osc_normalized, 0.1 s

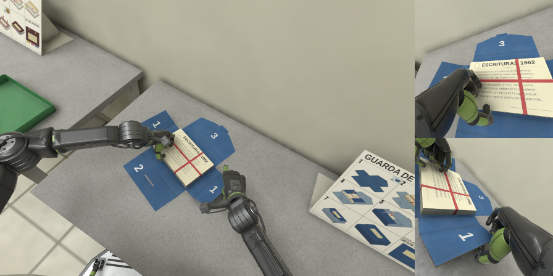R 431 -359 34, 26 3 -96, 96 8 27, 27, tips 16 18 107, 16 76 107, 6 44 74, -10 40 66, -22 39 60. L 528 -130 25, -19 -27 -94, -96 27 12, 27, tips 16 -18 106, 16 -76 107, 6 -44 74, -10 -40 66, -21 -39 60. Base. Camera 144 -224 751, 55 -6 -83, 11 -98 14

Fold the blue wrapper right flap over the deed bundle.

[0.040, 0.045, 0.087, 0.007, -0.026, -0.001, 0.44, 0.000, 0.000, 0.000, 0.000, 0.000, 0.000, 0.000, 0.000, 0.000, 0.000, 0.000, 0.000, 0.000, 0.000, 0.000, 0.000, 0.000, 0.000, 0.000, 0.000, 0.000, 0.34, 0.000, 0.000, 0.000, 0.000, -0.007, -0.001, 0.000, 0.000, 0.000, 0.000, 0.000, 0.000, 0.000, 0.000, 0.000, 0.000, 0.000, 0.000]
